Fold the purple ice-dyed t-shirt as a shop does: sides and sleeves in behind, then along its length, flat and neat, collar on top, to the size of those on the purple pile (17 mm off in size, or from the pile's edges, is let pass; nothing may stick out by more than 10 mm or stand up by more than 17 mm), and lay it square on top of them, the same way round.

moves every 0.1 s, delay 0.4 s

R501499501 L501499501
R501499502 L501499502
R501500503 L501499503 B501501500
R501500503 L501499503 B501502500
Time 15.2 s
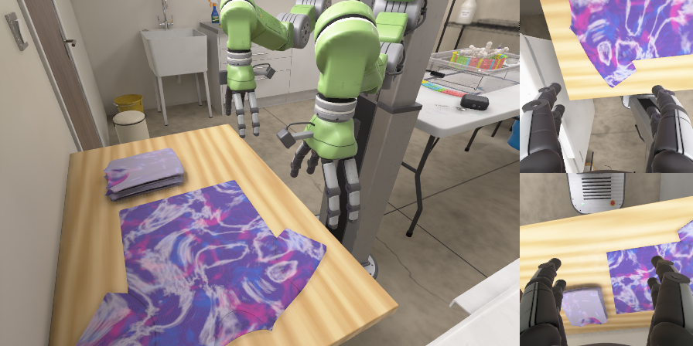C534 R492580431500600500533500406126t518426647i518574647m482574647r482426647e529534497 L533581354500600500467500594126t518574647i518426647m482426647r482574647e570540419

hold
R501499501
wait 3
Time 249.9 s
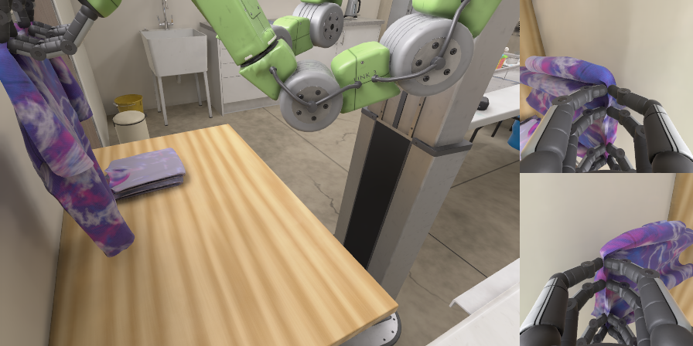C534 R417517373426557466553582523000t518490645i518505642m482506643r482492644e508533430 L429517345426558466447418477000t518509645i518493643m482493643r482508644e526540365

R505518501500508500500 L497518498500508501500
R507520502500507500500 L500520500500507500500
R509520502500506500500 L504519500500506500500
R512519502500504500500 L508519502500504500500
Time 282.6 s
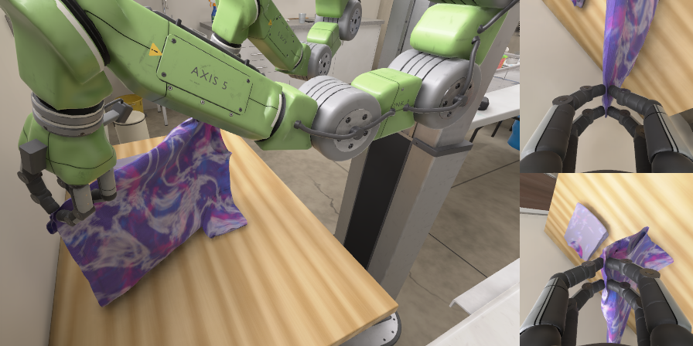C534 R469564406458589514584545471000t519491644i518507644m482507644r482491644e537546451 L441564325457589515584545470000t518509645i518492645m482492644r482508644e531540345

R475485497501490507500 L502485492501490507500
R475486497501491507500 L502486492501491507500
R475486496500491507500 L502487493501491506500
R475487495500491507500 L501487494500491506500
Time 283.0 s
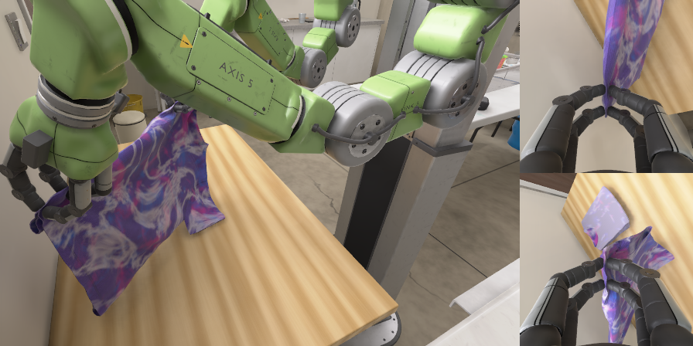C534 R457558405447584510582554484000t519491644i518507644m482507644r482491644e534548447 L441558320446584510582555484000t518508645i518492645m482492644r482508644e535542344

R476487496500491507500 L501487495500491506500
R477488496500491506500 L501487495500492506500
R477488496500492505500 L501487496500492505500
R478488495499492505500 L501488496500492505500
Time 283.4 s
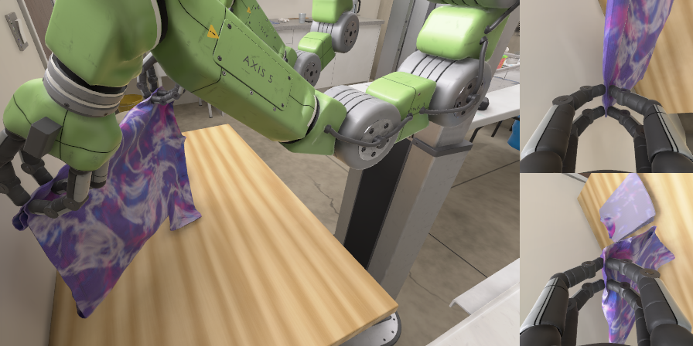C534 R446552403438579503578562496000t519491644i518507644m482507644r482491644e529550444 L442552316438579503578562496000t518508645i518492645m482492644r482508644e538543345

R478488495499492505500 L500489497500492505500
R479489495499493505500 L500490497499493505500
R480490495499493505500 L500490498499493504500
R481490496499493504500 L500490498499493503500
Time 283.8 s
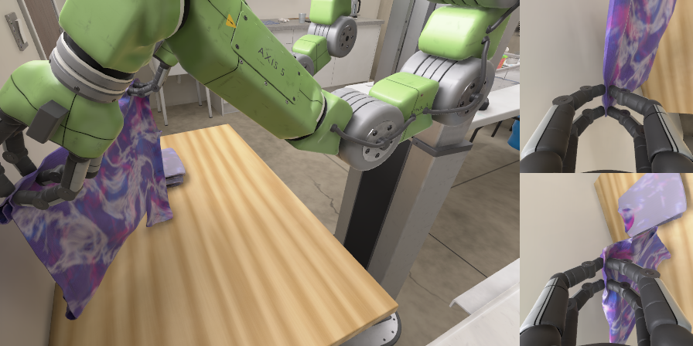C534 R436547400433574496574567505000t519491644i518507644m482507644r482491644e524550442 L441547314432574496573568504000t518508645i518492645m482492644r482508644e540545346

R482490496499494504500 L500490499500494503500
R482491496499494503500 L500491499500494503500
R483492495500494503500 L499491499499494503500
R485491496500495503500 L499492499499495503500
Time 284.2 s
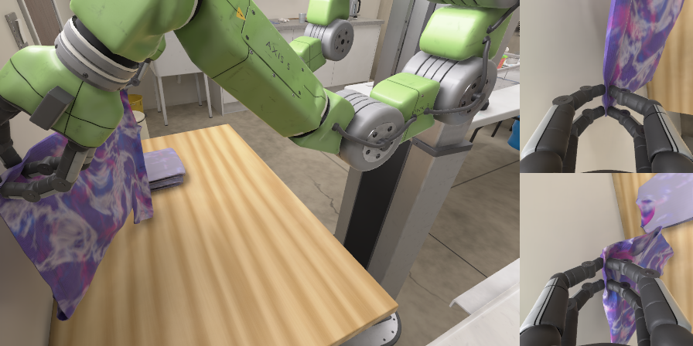C534 R426543397429569487568572511000t519491644i518507644m482507644r482491644e519550440 L441543312429569488568572511000t518508645i518492645m482492644r482508644e541546347

R486492496499495503500 L499492500499495502500
R487493497499496502500 L500493500500495502500
R489493497499496502500 L500493500500496502500
R494496498
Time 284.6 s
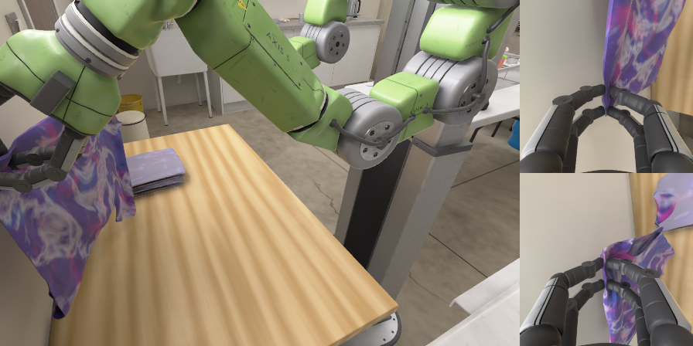C534 R419539395428566481564575517000t519491644i518507644m482507644r482491644e514549439 L440539311427566481564575516000t518508645i518492645m482492644r482508644e541546348

hold
R501499501 L501498501
hold
hold
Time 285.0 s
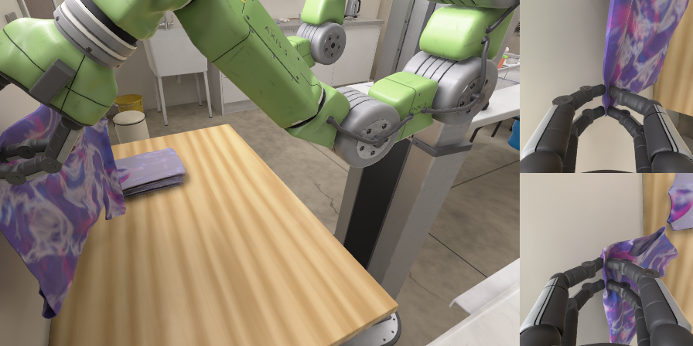C534 R413537393427564476561577519000t519491644i518507644m482507644r482491644e509547438 L440537311427564477561577520000t518508645i518492645m482492644r482508644e540545349

hold
hold
R501499501
hold
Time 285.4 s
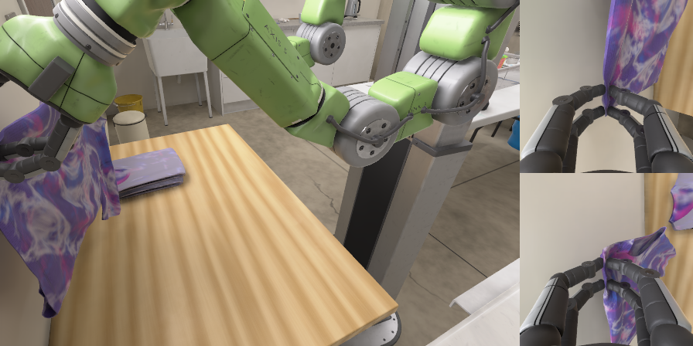C534 R413537393427564476561577519000t519491644i518507644m482507644r482491644e509547438 L440537311427564477561577520000t518508645i518492645m482492644r482508644e540545349

hold
R502499501
hold
hold
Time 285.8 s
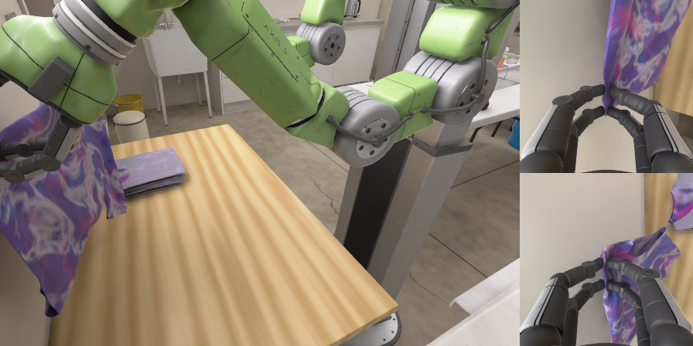C534 R413537393427564476561577519000t519491644i518507644m482507644r482491644e509547438 L439537311427564477561577520000t518508645i518492645m482492644r482508644e540545349

hold
hold
hold
R501499501
hold
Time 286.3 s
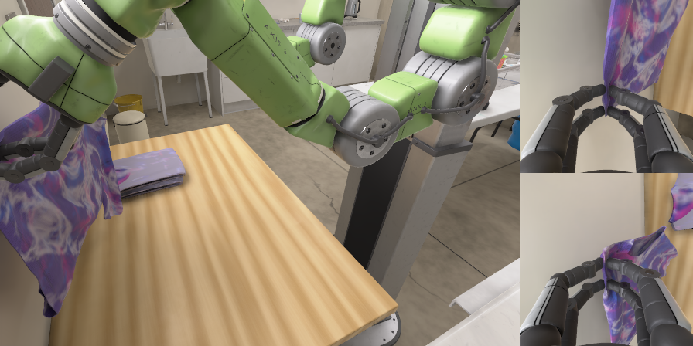C534 R413537393427564476561577519000t519491644i518507644m482507644r482491644e509547438 L440537311427564477561577520000t518508645i518492645m482492644r482508644e540545349

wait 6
Re499499500 Le495505498
hold
hold
hold
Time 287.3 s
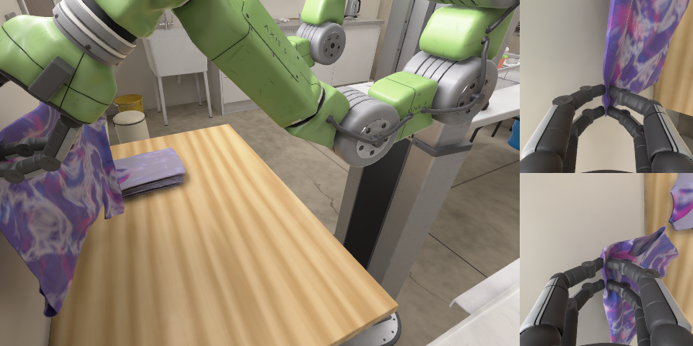C534 R413537393427564476561577519000t519491644i518507644m482507644r482491644e509547438 L440537311427564477561577520000t518508645i518492645m482492644r482508644e540545349

hold
hold
R501504501 L502504501
R502508501 L502508500
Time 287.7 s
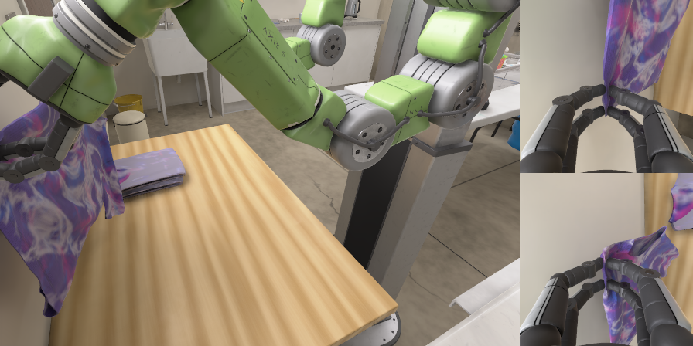C534 R413537393427564476561577519000t519491644i518507644m482507644r482491644e509547438 L439537311427564477561577520000t518508645i518492645m482492644r482508644e539547349

R503511501 L503511501
R504510501 L504510501
R505510502 L505510502
R507509503 L507510502
R509509503 L509509503
R510509504 L510508503500500499500
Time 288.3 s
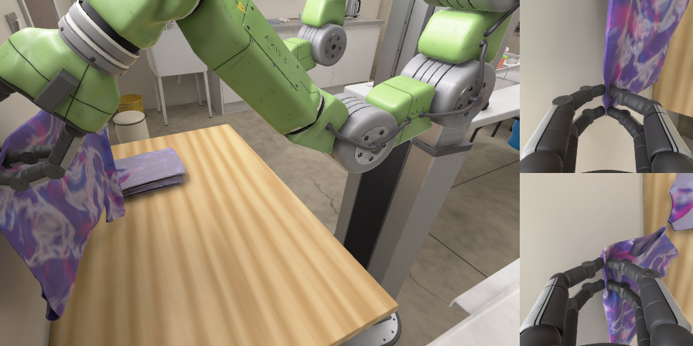C534 R413540393427564476561577519000t519491644i518507644m482507644r482491644e510548438 L440540311427564477561577520000t518508645i518492645m482492644r482508644e541548349

R511508504501500499500 L511507504
R513507504501500498500 L513507505500500498500
R514506505 L515507505501500498500
R516506505500500498500 L516506505501500498500
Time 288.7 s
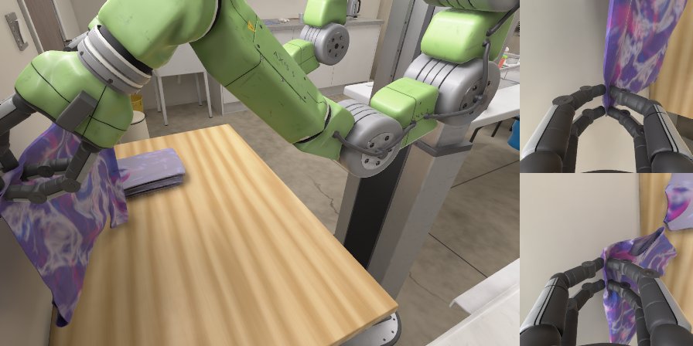C534 R416544394427564476561577519000t519491644i518507644m482507644r482491644e514551440 L442544311427564477561577520000t518508645i518492645m482492644r482508644e544551351

R517506505501499497500 L517506505501499498500
R518506506501499497500 L517505506501499498500
R518506506501500497500 L517506506501500497500
R518506506501500497500 L518507506501500497500
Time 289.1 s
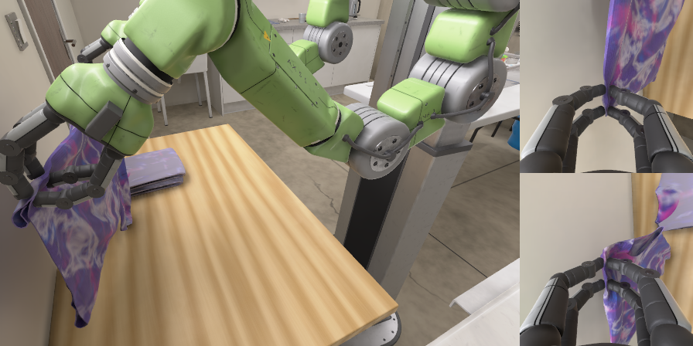C534 R420547395428566476562576520000t519491644i518507644m482507644r482491644e517553442 L447547313429566477563575520000t518508645i518492645m482492644r482508644e548553352

R517507506501500497500 L518506505501500497500
R517507506501500497500 L518507505501500497500
R518507506501500497500e513499507 L518507505501500497500
R518507506501500497500 L518508506501500496500
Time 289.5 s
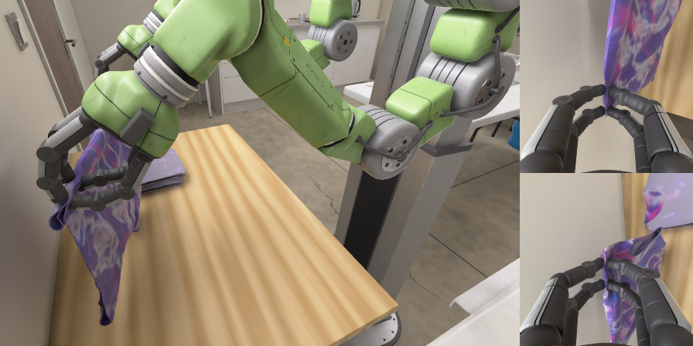C534 R427550398431568477565573521000t519491644i518507644m482507644r482491644e522555445 L454550315431569477565573521000t518508645i518492645m482492644r482508644e553554354

R518509506501500496500 L518507506501500496500
R518510506501500496500 L518509506501500496500
R517509505501500496500 L517509506501500496500
R517509505502500496500 L517509506501500496500
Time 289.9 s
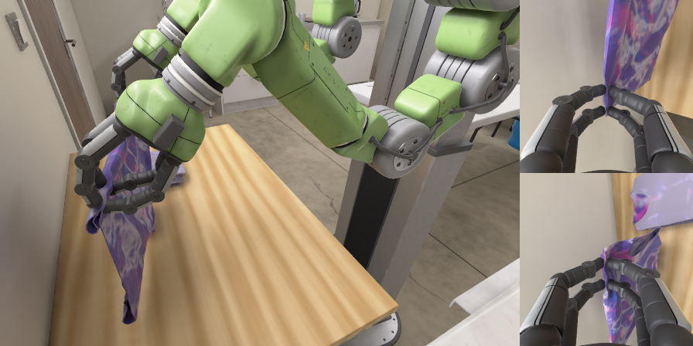C534 R434553400434572478568570522000t519491644i518507644m482507644r482491644e527556447 L461554317434572478568570522000t518508645i518492645m482492644r482508644e559555357

R518509506502500496500 L518509506501500496500
R518509507501500496500 L518509506502500496500
R518509507501500496500 L518509506502500496500
R518510506502500496500 L518510506501500496500
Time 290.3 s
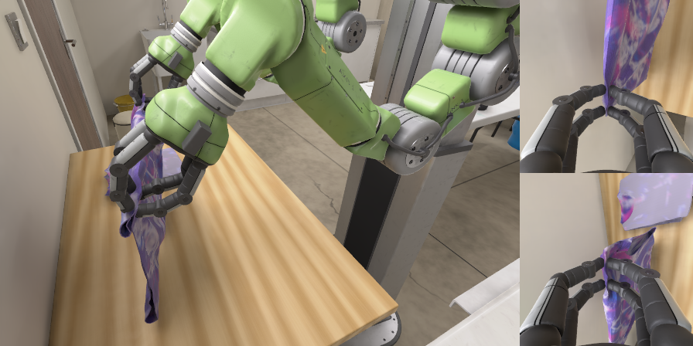C534 R442557402438575479572566523000t519491644i518507644m482507644r482491644e532556450 L468557320438576479572566523000t518509645i518492645m482492644r482508644e564555359

R518510506502500496500 L518510506501500496500
R518510506501500495500 L518510507501500495500
R518510506501500495500 L517509506502500495500
R517510506502500496500 L517510506502500495500
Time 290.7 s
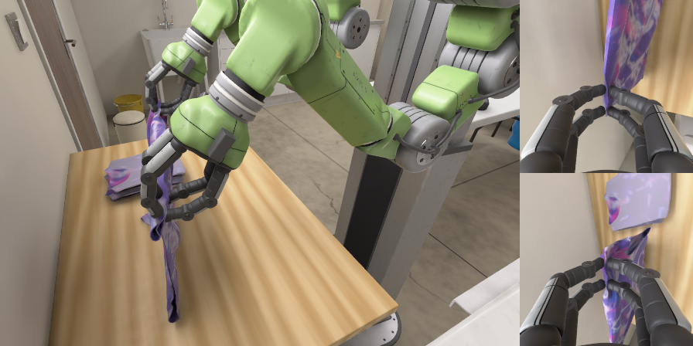C534 R449561405442579480575561524000t519491644i518507644m482507644r482491644e537556453 L475561322442579481576561524000t518509645i518492645m482492644r482508644e569556361

R517510506502500496500 L517510506502499496500
R517510506502500495500 L517510506501500496500
R517509506501500495500 L517509505501500495500
R516509506501500495500 L517510505501500495500
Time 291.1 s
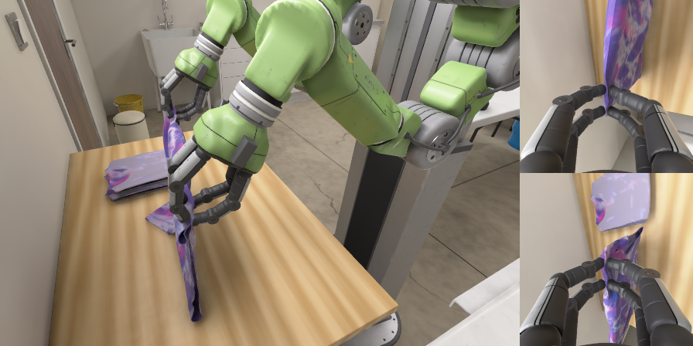C534 R456566407447583482579556525000t519491644i518507644m482507644r482491644e541557456 L483566325447583483579556525000t518509645i518492644m482492644r482508644e574555364

R516510505501500495500 L516509506502500496500
R515510505502500496500 L516509505502500495500
R515510505502500496500 L515509505501500495500
R515509505501500495500 L514509505501500496500
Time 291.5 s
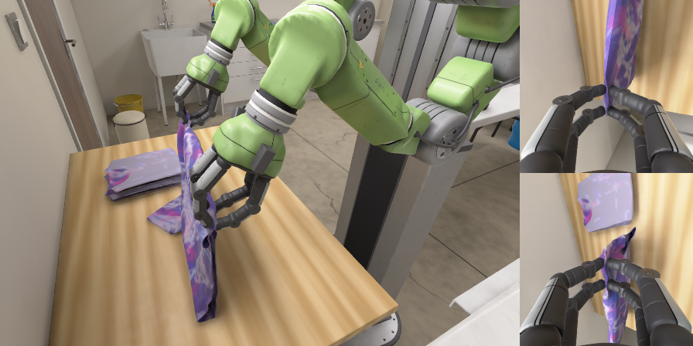C534 R463570410452586484582550527000t519491644i518507644m482507644r482491644e545556459 L490570327453587484582550526000t518509645i518492644m482492644r482508644e579555366

R514508505501500495500 L514509505501500496500
R514508505501500496500 L514508504501500496500
R513508505501500496500 L514508504502500496500
R513508505501500496500e505503504 L513508504502499496500
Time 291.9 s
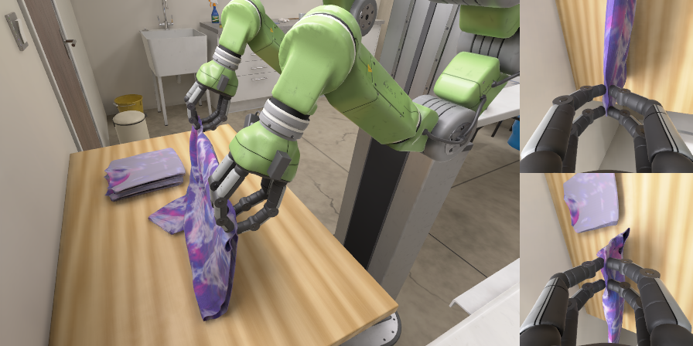C534 R469575412458589486585545528000t519491644i518507644m482507644r482491644e549556462 L496574329458590486586544527000t518509645i518492644m482492644r482508644e583554368

R512508504502500496500e504504504 L512508505501499496500
R512507503502499497500 L512507505501500496500
R511506504501499497500 L511506504501500497500
R511507504501500497500 L510506503501500497500
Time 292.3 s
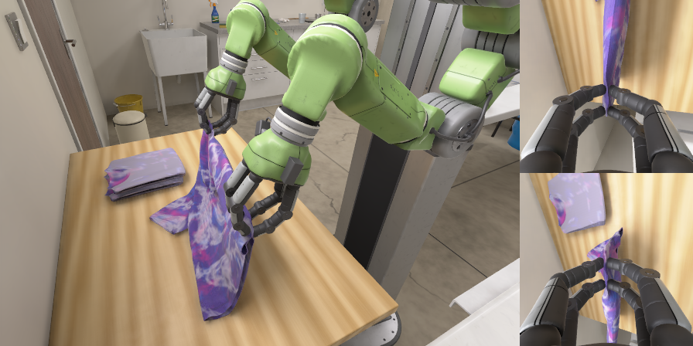C534 R475578414463592487588539528000t519491644i518507644m482508644r482491644e551556465 L502578331463592488588539528000t518509645i518492644m482492644r482508644e587554370

R510507504501500497500 L510507503501500497500
R509506503501500497500 L510506503501500497500
R508505503 L510506503501500497500
R500500500500500500500 L500500500500500500500
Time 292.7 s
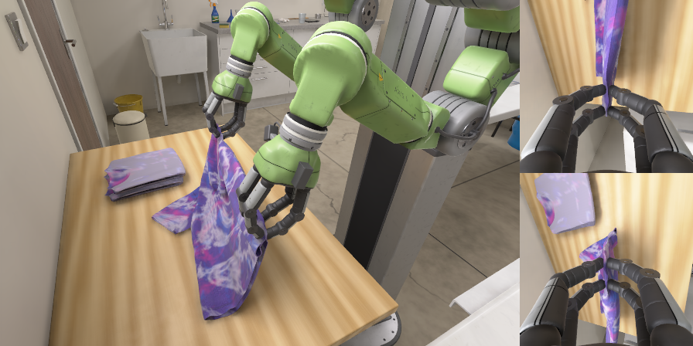C534 R480581416468594489589534530000t519491644i518507644m482508644r482491644e553557467 L507581333468594489589534529000t518509645i518493644m482492644r482508644e590554371

hold
hold
L500500500
hold
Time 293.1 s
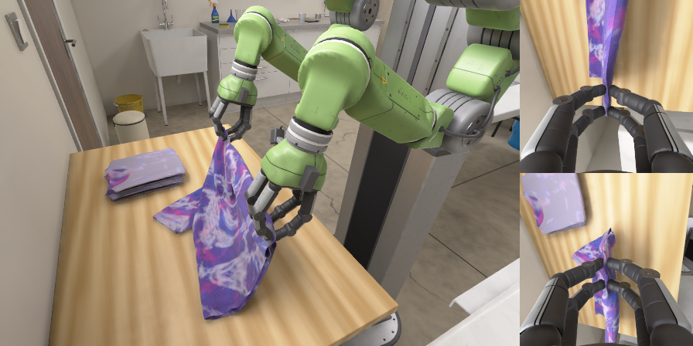C534 R484584417471595490590531530000t519491644i518507644m482508644r482491644e555557468 L510583335471595490591530529000t518509645i518493644m482492644r482508644e592553372

hold
hold
hold
R500499500
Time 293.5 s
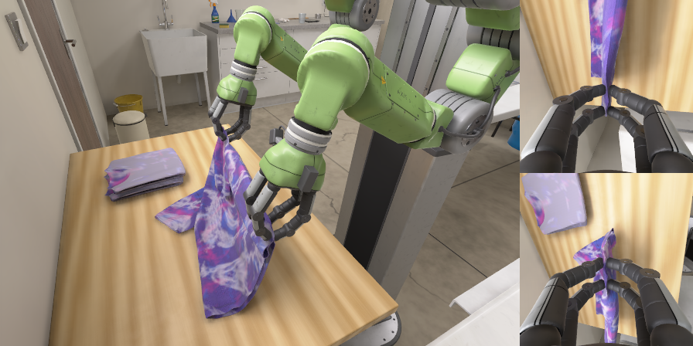C534 R483584417471595490590531530000t519491644i518507644m482508644r482491644e555556468 L509583334470595490590531529000t518509645i518493644m482492644r482508644e591553372

hold
hold
hold
hold
hold
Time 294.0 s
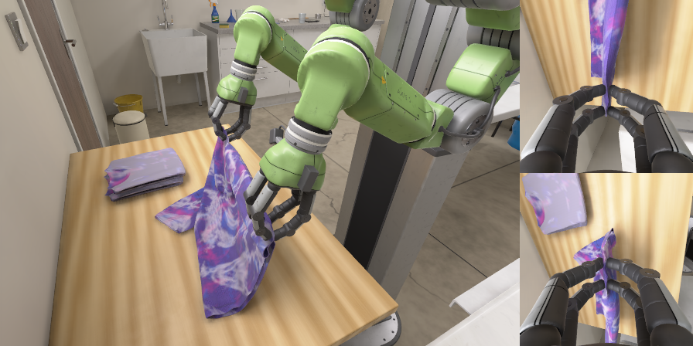C534 R483584417471595490590531530000t519491644i518507644m482508644r482491644e555556468 L509583334470595490590531529000t518509645i518493644m482492644r482508644e591553372

hold
R498501499 L498502499
R495502498501501499500 L496504499501500499500e492505496
R493503498501501498500 L494505498501499498500e489506495
R492504497501500498500 L493504497501499498500e489505494
R491505497501499498500 L493505497501500498500e489502494
R491505497501499498500 L492505497501500498500e489502494
R491505497500500498500 L492505497500500497500
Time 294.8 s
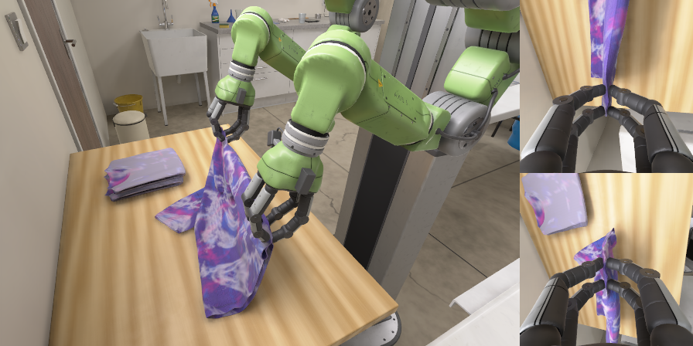C534 R482584416471595491591530529000t519491644i518507644m482508644r482491644e554557467 L508584334471595491591530529000t518509645i518493644m482492644r482508644e590554372

R490505497500500498500 L491505497500500497500
R489505496501500497500 L489505497501500497500
R488505496501500497500 L488505496501500497500
R488505496501500497500 L488505496501500497500
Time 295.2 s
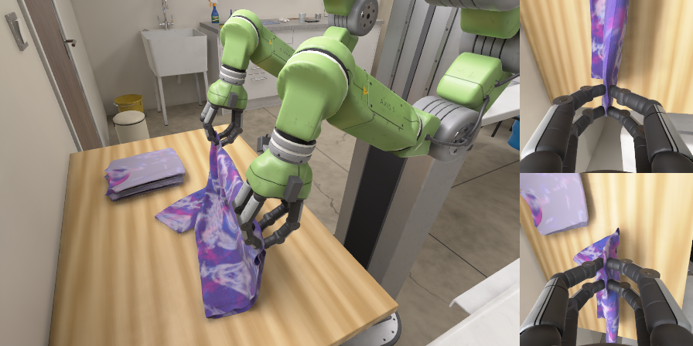C534 R478586415474596492591527530000t519491644i518507644m482508644r482491644e550557463 L505586333474596492591527530000t518509645i518493644m482492644r482508644e585555369

R488504496501500497500 L488504496501500497500
R488503496501500497500 L487503496501500497500
R487503496501500497500 L487503496501500497500
R486503496501500496500 L487503495501500497500
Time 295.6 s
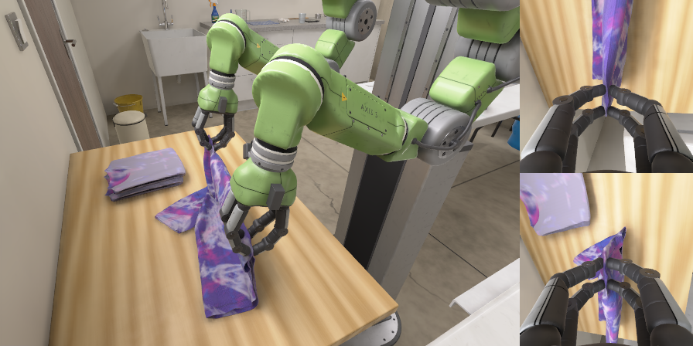C534 R473589413479597493593523530000t519491644i518507644m482508644r482491644e545557459 L500589331479597493593522530000t518509645i518493644m482492644r482508644e579555366

R486503495501500496500 L487502495501499497500
R487502495501500497500m500468479 L486502495501499497500
R487502495501500497500 L486503496501500497500
R487503496501500497500 L487503496501500497500
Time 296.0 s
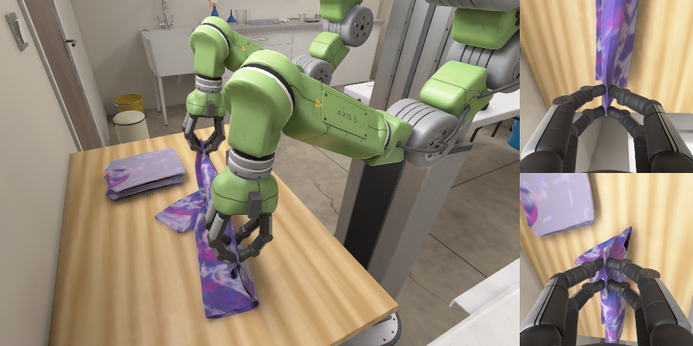C534 R468591411483598495594517531000t519491644i518507644m482508644r482491644e539556455 L495591329484599495594517531000t518509645i518493644m482492644r482508644e572555363

R487504496501500497500 L488503496501500497500
R488505496501500497500 L488504496501500497500
R488505496 L488505496501500497500
R489505496500500498500 L489506496501500497500
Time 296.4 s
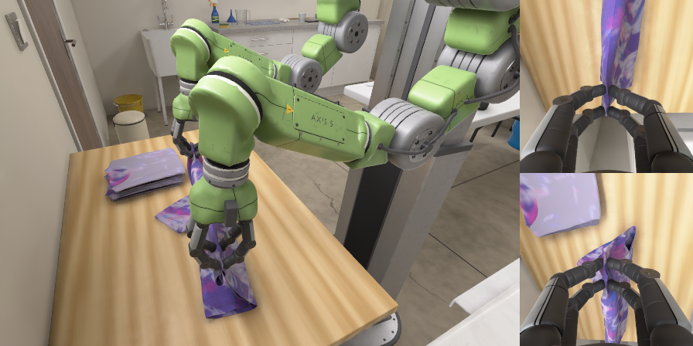C534 R462592409489599496594512531000t519491644i518507644m482508644r482491644e531555450 L489592327489599496594512531000t518509645i518493644m482492644r482508644e564553359

R490506497500500498500 L490506497
R491507497501500497500 L491506497500500498500
R491506498 L491506497500500498500
R492506498501500498500 L492506497501500498500
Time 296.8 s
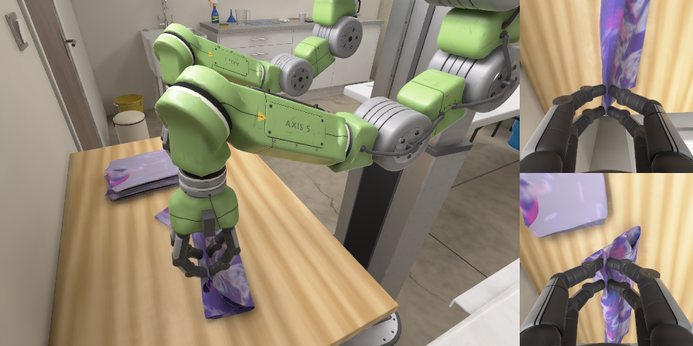C534 R456594407493600498595508531000t519491644i518507644m482508644r482491644e525554447 L484594325493600498595507532000t518509645i518493644m482492644r482508644e557552356

R493506498 L493507498
R494506498500500499500 L494506498500500499500
R495506498500500499500 L495505499500500499500
R495505498 L495504499500500499500
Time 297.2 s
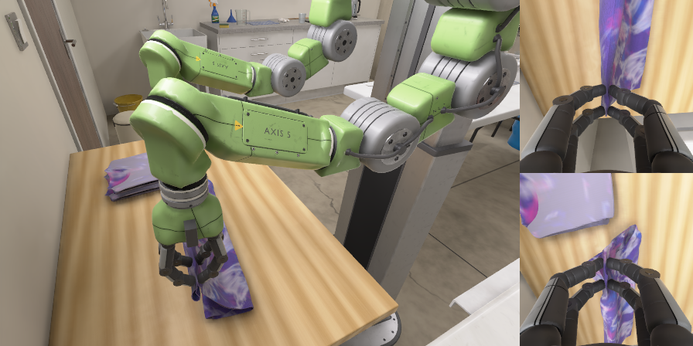C534 R452597406497600499595504531000t519491644i518507644m482508644r482491644e520553444 L479597323497600499595503532000t518509645i518493644m482492644r482508644e551551354

R496504499500500499500 L496505499
R498502500 L497502499500500499500
hold
hold
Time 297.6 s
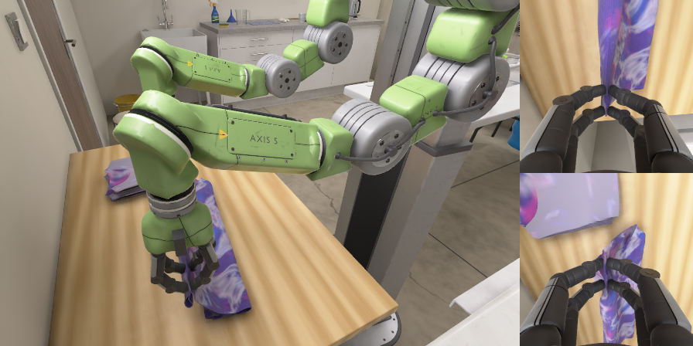C534 R450600404499600500595501531000t519491644i518507644m482508644r482491644e516553442 L477600322499600500595501532000t518509645i518493644m482492644r482508644e548551353

hold
hold
hold
R500500500
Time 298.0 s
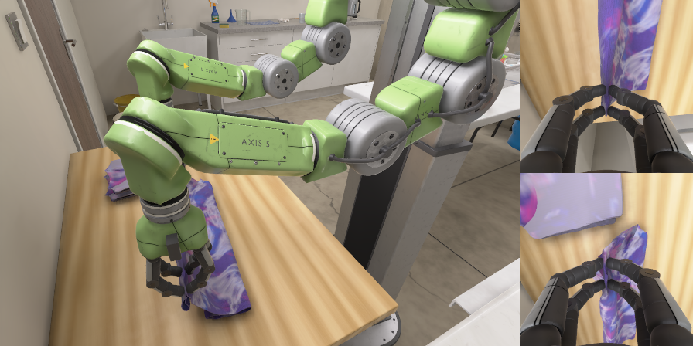C534 R448601404500600500595500531000t519491644i518507644m482508644r482491644e515553442 L475601322500600500595500532000t518509645i518493644m482492644r482508644e546551352

R500500499
hold
hold
hold
R499501500500500499500 L499502500
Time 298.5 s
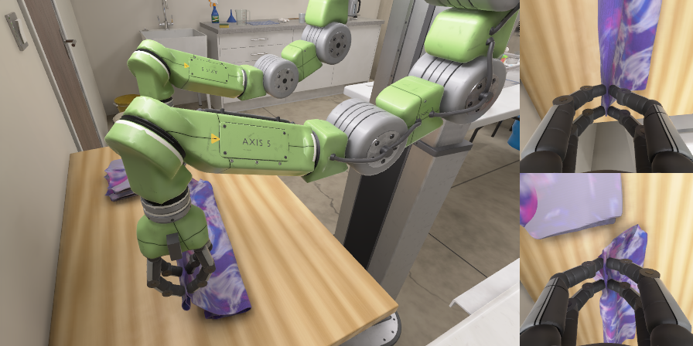C534 R448601404499600500595501531000t519491644i518507644m482508644r482491644e515553442 L476601322500600500595500532000t518509645i518493644m482492644r482508644e546551352

R496504499501500498500 L497504499501500499500
R494506499501500498500 L494506498501500498500
R494508498501500498500 L493507498501500498500
R493509498500500498500 L493509498501500498500
R493509498500500498500 L493509498501500497500
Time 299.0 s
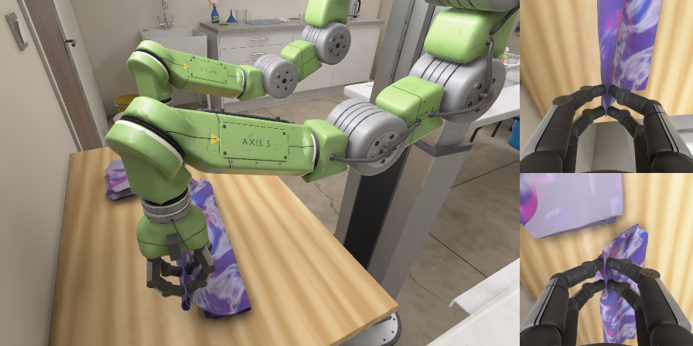C534 R448601404500600500595500531000t519491644i518507644m482508644r482491644e514553441 L475601322500600500595500532000t518509645i518493644m482492644r482508644e546551352

R492510498501500497500 L492509498500500497500
R492511498501500497500 L492511498500500497500
R491511498501500497500 L492512497501500498500
R491512497501500497500 L491512497501500498500
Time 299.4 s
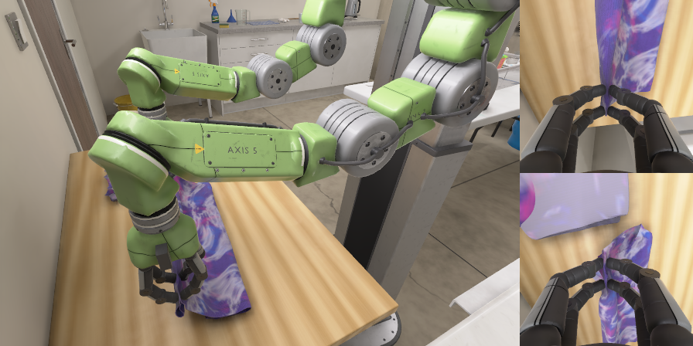C534 R445605403503600501595496531000t519491644i518507644m482508644r482491644e510553439 L472605321503600501595496532000t518509645i518493644m482492644r482508644e541550350

R492511497 L492511497501500497500
R492512497501500498500 L492511497501500497500
R492512497500500497500 L492511498501500497500
R492511498501500497500 L492512498501500497500
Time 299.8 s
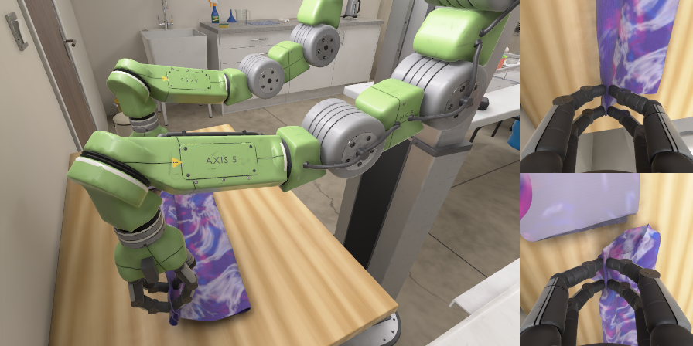C534 R442610401508600503595492531000t519491644i518507644m482508644r482491644e505552437 L469610320508600502595492531000t518509645i518493644m482492644r482508644e536550348

R493511498501500497500 L492511498501500497500
R493510498501500497500 L493510498501500498500
R493509498500500498500 L494509498500500498500
R494508498500500498500 L495508498500500498500
